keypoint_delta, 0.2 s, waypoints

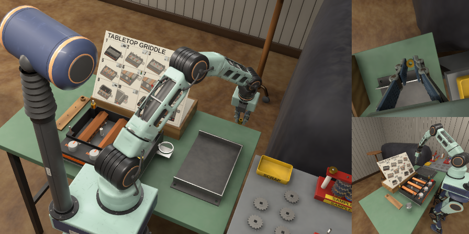R 365 1132 1164, 11 97 24, 92 -1 -39, 18. Base. Camera 1241, 5 70 71, 100 -8 0

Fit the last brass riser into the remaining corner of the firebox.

R440456492502501496494502499 B500500500
